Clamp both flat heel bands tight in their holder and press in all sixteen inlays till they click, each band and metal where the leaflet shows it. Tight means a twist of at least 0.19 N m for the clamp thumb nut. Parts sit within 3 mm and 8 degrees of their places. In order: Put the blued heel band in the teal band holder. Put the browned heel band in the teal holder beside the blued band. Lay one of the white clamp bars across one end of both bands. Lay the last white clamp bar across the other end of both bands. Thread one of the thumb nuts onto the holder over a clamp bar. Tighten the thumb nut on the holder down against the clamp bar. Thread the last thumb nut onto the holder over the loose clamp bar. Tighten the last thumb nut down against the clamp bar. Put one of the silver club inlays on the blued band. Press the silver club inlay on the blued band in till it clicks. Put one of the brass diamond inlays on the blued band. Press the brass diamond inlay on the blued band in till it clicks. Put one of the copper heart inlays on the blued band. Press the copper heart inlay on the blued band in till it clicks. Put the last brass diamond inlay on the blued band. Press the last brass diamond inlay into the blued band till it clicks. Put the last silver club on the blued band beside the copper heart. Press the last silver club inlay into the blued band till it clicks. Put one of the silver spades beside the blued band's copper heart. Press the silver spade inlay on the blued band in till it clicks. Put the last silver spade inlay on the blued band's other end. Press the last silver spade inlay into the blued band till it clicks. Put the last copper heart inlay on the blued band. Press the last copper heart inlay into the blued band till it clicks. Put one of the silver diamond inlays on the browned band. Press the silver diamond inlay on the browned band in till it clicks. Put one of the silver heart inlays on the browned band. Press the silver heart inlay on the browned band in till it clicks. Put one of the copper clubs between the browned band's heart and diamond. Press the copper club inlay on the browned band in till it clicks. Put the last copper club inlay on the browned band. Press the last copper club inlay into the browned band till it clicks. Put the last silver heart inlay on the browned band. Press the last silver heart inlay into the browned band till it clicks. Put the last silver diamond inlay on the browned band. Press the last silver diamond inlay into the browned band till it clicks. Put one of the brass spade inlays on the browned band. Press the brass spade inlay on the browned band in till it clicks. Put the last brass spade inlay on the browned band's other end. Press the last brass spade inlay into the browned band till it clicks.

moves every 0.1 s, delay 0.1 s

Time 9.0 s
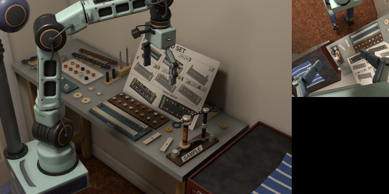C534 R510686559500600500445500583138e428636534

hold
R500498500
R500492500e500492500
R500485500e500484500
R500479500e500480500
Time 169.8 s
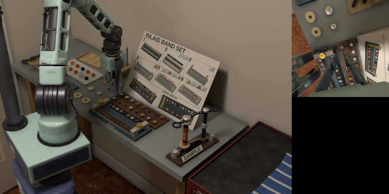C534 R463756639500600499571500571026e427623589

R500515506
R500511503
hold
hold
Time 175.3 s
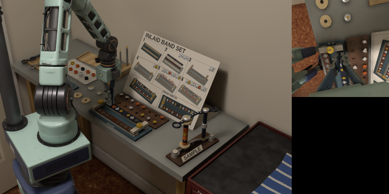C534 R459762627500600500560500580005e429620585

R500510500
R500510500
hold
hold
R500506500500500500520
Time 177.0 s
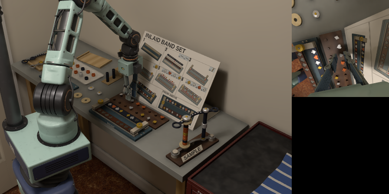C534 R482762639500600499566501575026e439629595

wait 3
R500500500
hold
hold
R500502500
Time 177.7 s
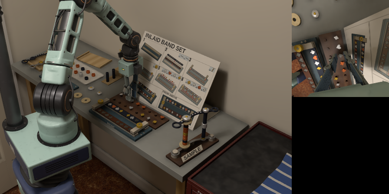C534 R482762640500600500566500575026e439630595

R500505500
R500506500
R500506499
R500504499
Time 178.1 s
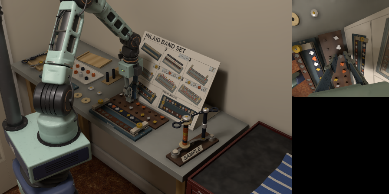C534 R482764640500600500566500575026e440630595

hold
hold
R500500500500500500488
hold
hold
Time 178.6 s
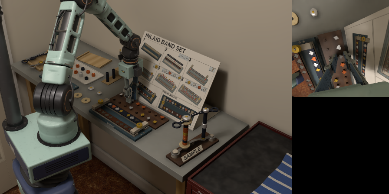C534 R482765639500600500566500575024e440631596

hold
hold
hold
R500496499
R501492498
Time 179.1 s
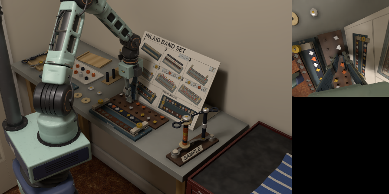C534 R482765639500600500566500575017e440631596

R502487493500501500500
R503485487
R505489474500502500500
R508495461e501487483
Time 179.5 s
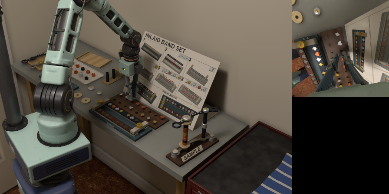C534 R483759635500600500567500574017e439627592

R510499453499503500500
R510500451499504500500
R511500450499503500500
R510500451499503500500
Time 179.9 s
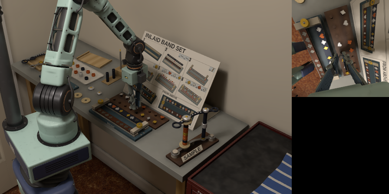C534 R487759615500600500570500571017e441621583

R509502457
R507505467500502500500
R504508479
R502508491
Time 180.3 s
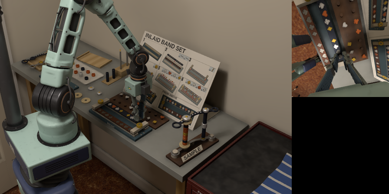C534 R491760597500600501573500569017e445618575

R501506498499500500500
R500503500
R500501500
R500500500500500500510
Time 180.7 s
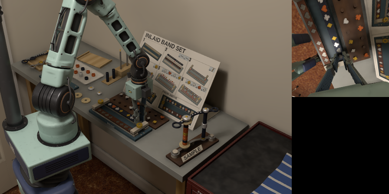C534 R492762596500600500573500569017e447619576

R500500500500500500506
hold
hold
hold
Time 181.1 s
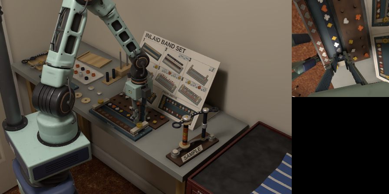C534 R492762596500600500573500569023e447619576

hold
R500498500
R500496500
R500496500
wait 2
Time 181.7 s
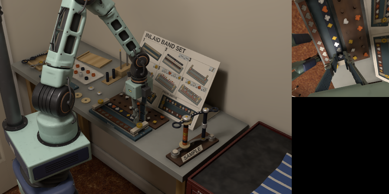C534 R492761596500600500573500569023e446618576

R500500500500500500484
hold
hold
hold
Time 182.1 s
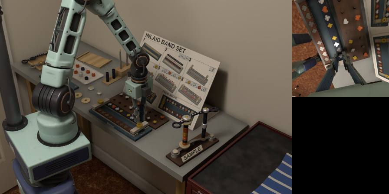C534 R492761596500600500573500569010e446618576

hold
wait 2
R500504500
R500507500
R500509500
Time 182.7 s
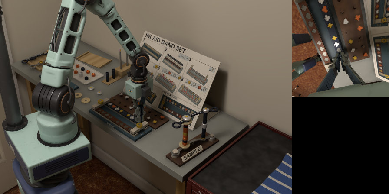C534 R492761596500600500573500569005e447618576

R500510500500500500497
hold
R500510500
hold
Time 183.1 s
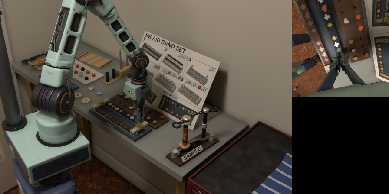C534 R491762596500600500573500569000e447619577

hold
hold
hold
R502502501500500500518
R503494502500499500500
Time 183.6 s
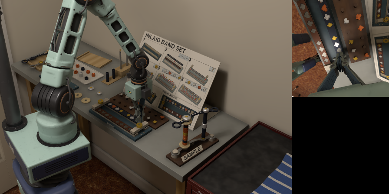C534 R491762596500600500573500569000e447619577

R508483504500497500500
R515476507500493500500
R527483512500488500500
R536494517500484500500
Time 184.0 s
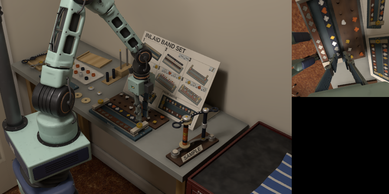C534 R495756598500600500569500573024e445617574

R539501519500483501500
R535504517500485500500
R525511511500489499500
R513517506501494499500
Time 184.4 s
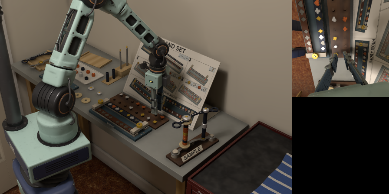C534 R511755606499600499550501587024e455623579

R505516503
R503511501501499500500
R501506500
hold
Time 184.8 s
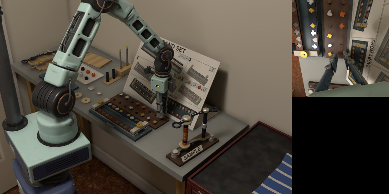C534 R514762608499600500544500590024e460628582

R499500501500500499500
hold
hold
hold
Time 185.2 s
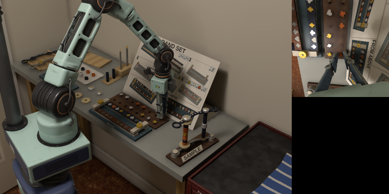C534 R514762608500600500544500590024e460628582

R500502500
R500505500
R500507500
R500506500
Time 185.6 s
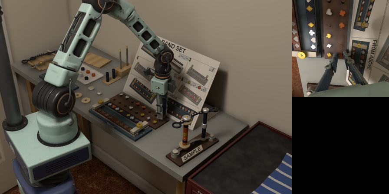C534 R515764608500600500544500590024e460628583

hold
hold
R500500500500500500489
hold
hold
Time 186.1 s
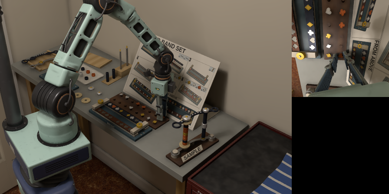C534 R514765608500600500544500590024e461629583

hold
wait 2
R500497499
R499493499
R495488499500501500500
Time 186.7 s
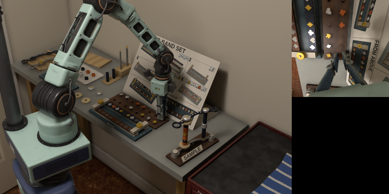C534 R515764608500600500544500590016e461629583

R489486497500503500500
R477489494499507500500
R467494491499512501500
R460498489500515501500
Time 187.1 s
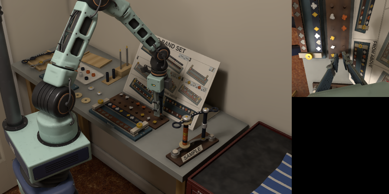C534 R509759606500600500549500587016e455624580

R458500488500515500500
R463503489500513500500
R472505492499510501500
R485507496499505501500
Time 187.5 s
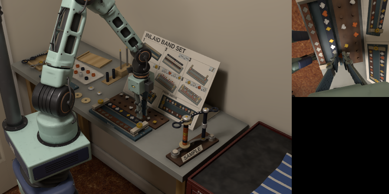C534 R492759601501600500567499575016e445618576

R494508499
R498506500
R500503500
hold
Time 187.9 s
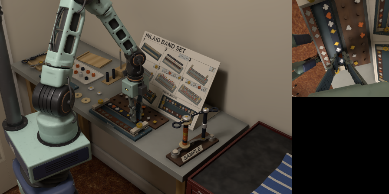C534 R488762600500600499570501572016e445619577

R500500500500500500510
R500500500500500500506
hold
hold
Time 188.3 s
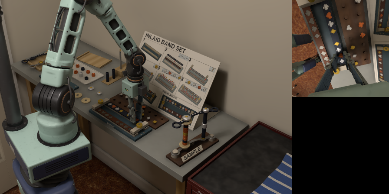C534 R488762600500600499570501572024e445619577

hold
hold
R500498500
R500496500
hold
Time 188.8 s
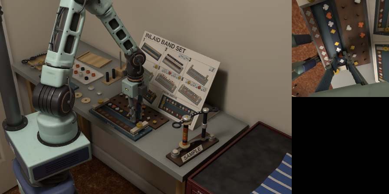C534 R488761600500600499570501572022e445619577

R501498499
R501499499500500500485
hold
hold
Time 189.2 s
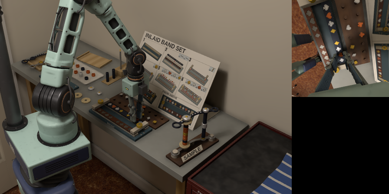C534 R488761600500600499570501572020e444618576

hold
hold
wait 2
R500504500
R500508500
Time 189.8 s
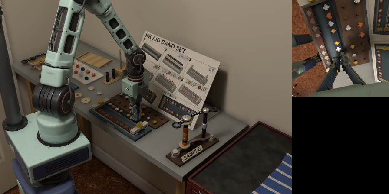C534 R488761600500600499570501572005e444618576

R500509500
R500510500500501500497
R500510500
hold
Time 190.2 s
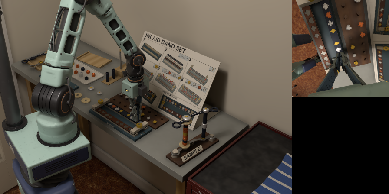C534 R488762600500600500570500571003e445619577

hold
hold
hold
R501505501500499500520
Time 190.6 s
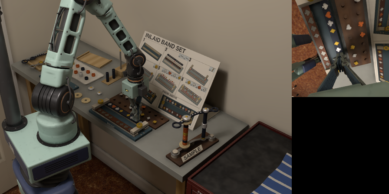C534 R488762600500600500570500571000e445619578

R502500502500498500500
R507493504500494500500
R514488506500489500500
R523491510500482500500
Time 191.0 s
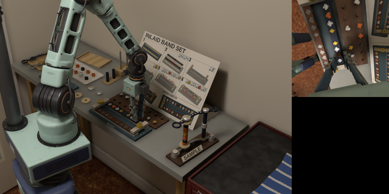C534 R490760601500600500565500576026e445619577

R527498513500478500500
R521505510500483500500
R512508506500490500500
R505507503500495500500
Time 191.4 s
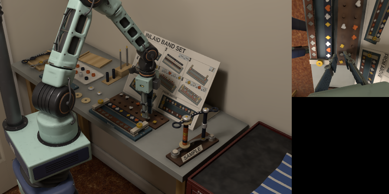C534 R500760606499600500543501590026e451621578

R502505501
R501502500
hold
hold
hold
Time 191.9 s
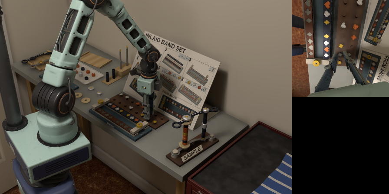C534 R501762606499600500540501591026e453623580

hold
R500503500
R500506500500501499500
R500507500
R500506499500501500500
hold
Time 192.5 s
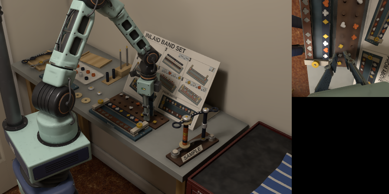C534 R501764606500600500541500591026e454624581

hold
hold
R500500501500500500489
hold
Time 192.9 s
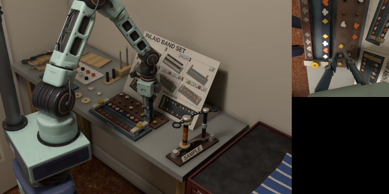C534 R501765606500600500542500591026e454624581

hold
hold
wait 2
R499496500
R497492499
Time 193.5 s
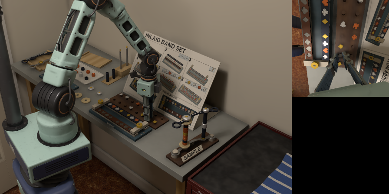C534 R501765606500600500542500591018e454624581

R493487498500502500500
R487486496500504500500
R474489494500508500500
R462495490500512500500
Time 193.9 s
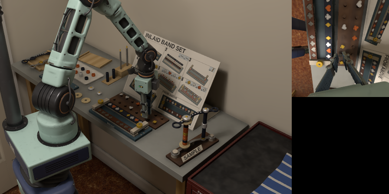C534 R498760605500600500545500590018e450620578

R455499488500514500500
R453501488500514500500
R457503490499513501500
R466504492499510501500
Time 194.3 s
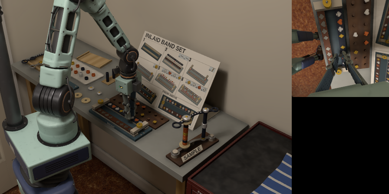C534 R479759600501600500561499579018e439615572

R480507495500506501500
R491508497
R497506499
R500503500
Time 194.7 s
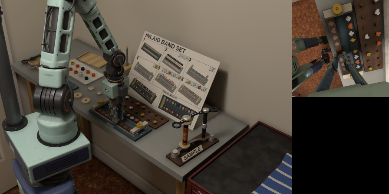C534 R469761597500600500569500572018e435614571

hold
R500501501500500500510
R500500500500500500506
hold
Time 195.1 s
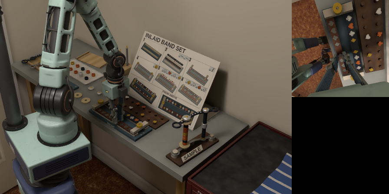C534 R469762597500600500569500572020e436614572

hold
hold
hold
R500498500
R500496500
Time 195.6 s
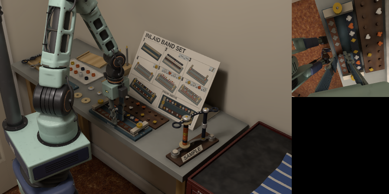C534 R469762597500600500569500572024e436614572

R500496501
R500498501
hold
hold
R500500500500500500483
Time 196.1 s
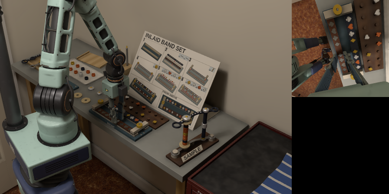C534 R469761597500600500569500572024e435614571

hold
hold
hold
hold
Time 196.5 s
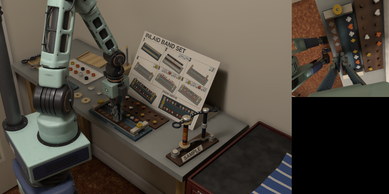C534 R469761597500600500569500572004e435614571

hold
R500502499
R500506499
R500508500
R500509500
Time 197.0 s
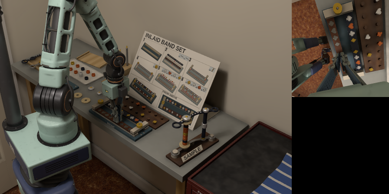C534 R469762597500600500569500572003e436614572

R500510500
hold
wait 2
R500505501500499500519
R501499503500498500500
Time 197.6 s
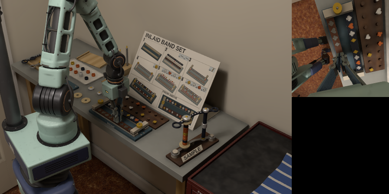C534 R469762597500600500569500572002e436614572

R505493510500493500500
R508488519499486500500
R514490532499476500500
R519496542500468500500
